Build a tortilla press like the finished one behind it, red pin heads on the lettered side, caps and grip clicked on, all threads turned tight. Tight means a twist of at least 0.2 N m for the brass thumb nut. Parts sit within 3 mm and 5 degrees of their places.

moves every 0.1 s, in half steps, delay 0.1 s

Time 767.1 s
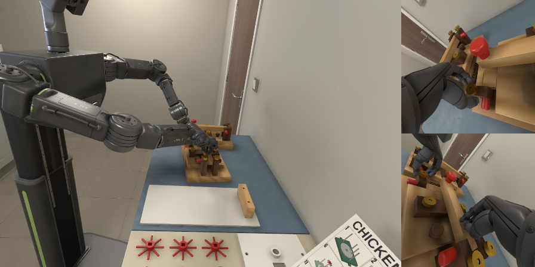C524 R520626478516596523556472578000t513537598i522542606m504533601r492535551l482534546e450573400 L498635525500600500433500426037t513485604i520436605m505436605r492466556l482467550e444554561

hold
L503502500t500498500i500503500m500502500
L503502500500502500500t500496500i500505500m500504500
Lt500496500m500504500
Lt500496500i500505500m500504500
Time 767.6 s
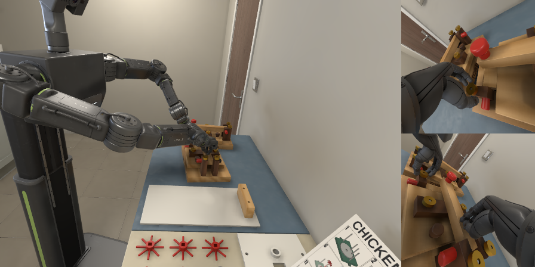C524 R520626478516596524556472578000t513537598i522542606m504533601r492535551l482534546e450573400 L499635525500600500434500425033t513484604i520439605m505438605r492466556l482467550e444554561

Lt500497500i500505500m500504500
Lt500497500i500505500m500504500
Lt500497500i500505500m500504500
Lt500496500i499500500m500504500
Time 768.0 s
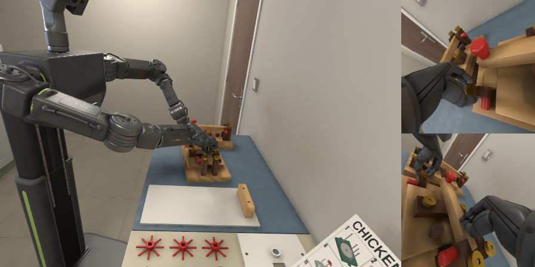C524 R520626478516596524556472578000t513537598i522542606m504533601r492535551l482534546e450573400 L499635525500600500433500426022t513479604i521445606m505444605r492466556l482467550e444554561

Lm500504500
Lt500501500m500504500
Rm499508505 Lt501482495i499512497m500508497r500500499l500500499
Lt504467485i498520493m499515492r500500497l500500498
Lt504464482i497520492m499517491l501500498
L503502500t505464482i496521492m499517491l501499498
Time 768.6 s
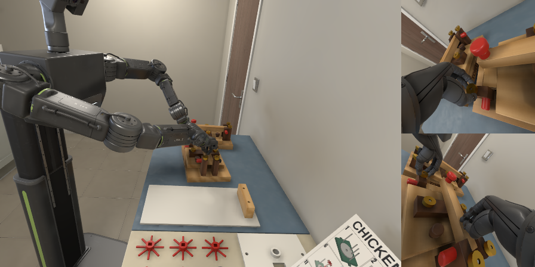C524 R520626478516596523556472578000t513537598i522542606m504533601r492535551l482534546e450573400 L498635525500600500433500426016t512476604i521446605m505448604r492466554l482467549e444554561

Li497522491r500500498l501499498
Lt506464480i499523490r500500498
Rt496496501 Lt504460476i502527488m504516491r500500498l500500498
Lt502459475i501528487r500500498l500500498
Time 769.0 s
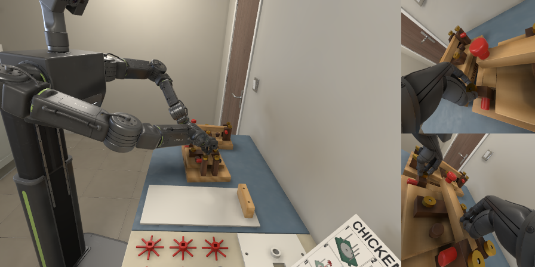C524 R520626478516596523556472578000t513537598i522542606m504533601r492535551l482534546e450573400 L498635525500600500433500426014t516475604i518445606m500452603r492466551l483466546e444554561

Lt503458473r500500498
Ri499496499 Lm501516490r500500498l500500498
Lm500517490r500499498
Lt504458473l500499499
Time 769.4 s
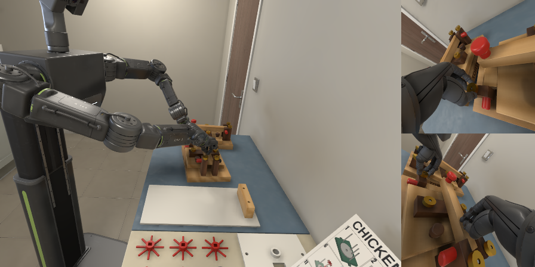C524 R520626478516596523556472578000t513537598i522542606m504533601r492535551l482534546e450573400 L498635526500600500433500426014t514475604i520446606m504450604r492466549l482466544e444554561

Rt496496500m498508505 Lt501471487i498517493m500511494
Lt500495499i499503499m499503499r500501501l500500501
Lt501501500i499499500m499500500r500501501
Lt502501500i499498500m500499500
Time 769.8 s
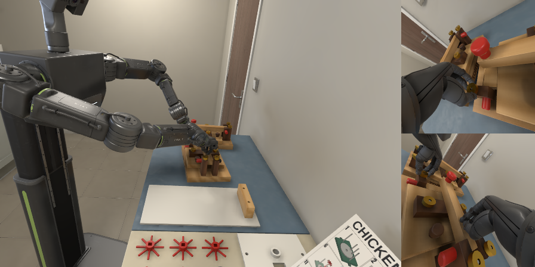C524 R520626478516596523556472578000t513536598i522542605m504532600r492535551l482534546e450573400 L498635526500600500433500426017t512477604i521445606m504449604r492466549l482466544e444554561

Lt501501500i500498500m500499500
Lt501501500i500497500m500498500
Lt501506500i500493500m500493500r500500502l500500501
Lt500507500i500494500m501489500
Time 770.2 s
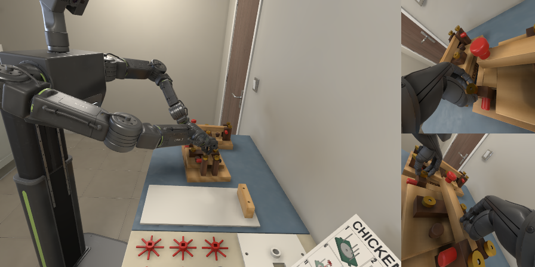C524 R520626478516596523556472578000t513536598i522542605m504532600r492535551l482534546e450573400 L499635525500600500433500426022t513479604i520442606m504446605r492467549l482466544e444554561

Lt499505500i500497500m501492501r500499504l500500501
Lt499501500r500500503l500500501
Lt499500500i500499500r500500503l500500501
Lm500499500l500500501
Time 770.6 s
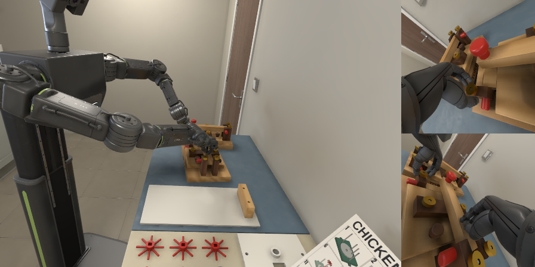C524 R520626478516596523556472578000t513536598i522542605m504532600r492535551l482534546e450573400 L499635525500600500433500426034t513484604i520438606m505437605r492466553l482466546e444554561

L504500498t500501500r500500502l500500501
Ll501501503
Ll501501503
hold
Ll500500501
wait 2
Lt500495500i500506500m501505500
hold
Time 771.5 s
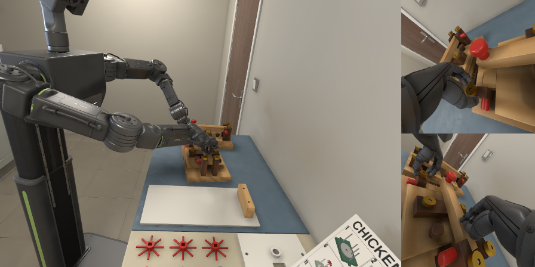C524 R520626478516596523556472578000t513536598i522542605m504532600r492535551l482534546e450573400 L499635525500600500433500426036t513485604i520437606m505436605r492466555l482467550e444554561

Lt500495500i500507500m500505500
Lt500496500i500507500m500505500
Lt500496500i500507500m500505500
Lt500496500i500507500m500505500
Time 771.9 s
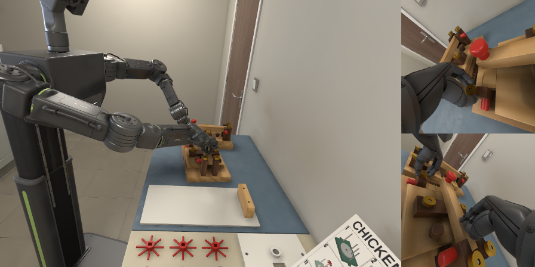C524 R520626478516596523556472578000t513536598i522542605m504532600r492535551l482534546e450573400 L499635525500600500433500426024t513480604i520445606m505442605r492466555l482467550e444554561

Rt497497501 Lt500501500i499501499m500506500
Lt501491498i498508497m500505498
Lt503470488i497518493m499513493r500500498l500500499
Lt506455474i495526488m498521487l500500498
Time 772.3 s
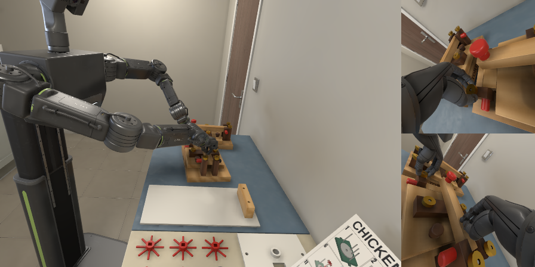C524 R520626478516596523556472578000t513536598i522541605m504532600r492535551l482534546e450573400 L499635525500600500433500426019t513478604i520447606m506447606r492466555l482467550e444554561

Lt507455471i495527486m499522487r500500497l501500498
Lt507461479i494523490m499518491l501499498
Lt508465483i495521491m498516492r500500498l501499498
Lt508465482m502515492r500500498l500500498
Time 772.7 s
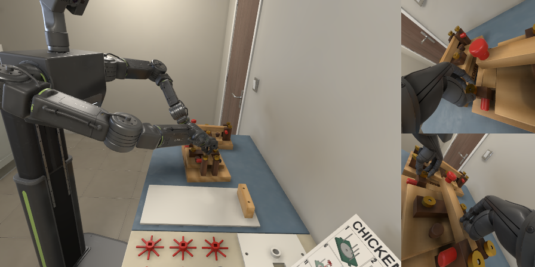C524 R520626478516596523556472578000t513536598i522542605m504532600r492535551l482534546e450573400 L499635525500600500433500426015t510476604i521447606m500449604r492466552l483467547e444554561

Li497524489m505513493r500500498l500500498
hold
Lt503461478i500527487m500515492r499500498l500500498
Lt504457473i495528486m499517490
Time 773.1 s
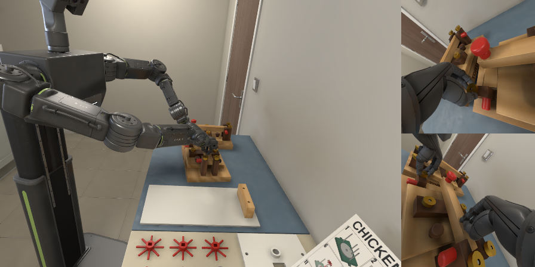C524 R520626478516596523556472578000t513536598i522541605m504532600r492535551l482534546e450573400 L498635526500600500433500426015t514476604i521447606m505450604r492467550l482466545e444554561

L505502497500504500500t506454469i494530484m500519488r500499498l500499498
Rt496497501 L503502500500514500500t507458474i495528486m503517490
L501500498500526500500t509455469i494529484m501520488r500499499
L501500498500532500500r500499499
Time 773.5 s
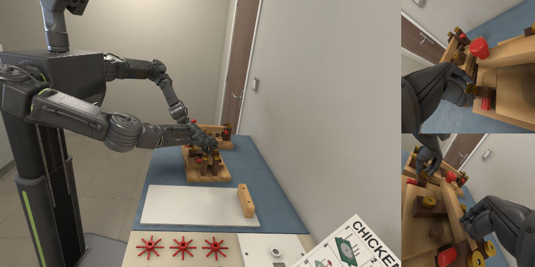C524 R520626478516596523556472578000t513536598i522541605m504532600r492535551l482534546e450573400 L499635525500600500430500428015t510476604i520448606m503449604r492466548l482466543e444554561

L503502497499534502500t508460476i495526487m501517491l500499499
L503502497499534502500t507464481i495524489m500515493
L503500497500534500500t507466483i495523490m501514493r499499499
L501500498500534500500t508464480i495524488m502515492
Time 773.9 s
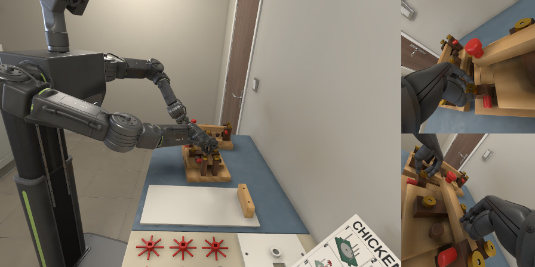C524 R520626478516596523556472578000t513536598i522541605m504532600r492535551l482534546e450573400 L499635525500600500418500443014t510475604i521447606m502449604r492465547l482465542e440553564

L501502498500534500500t508464481m502515492
L501502498500534500500t508462478i495526487m502516491r500499500
L503500497500534500500t506466483i495524489m503513493
L503500497500534500500t507462478i495526487m499516491l500500501
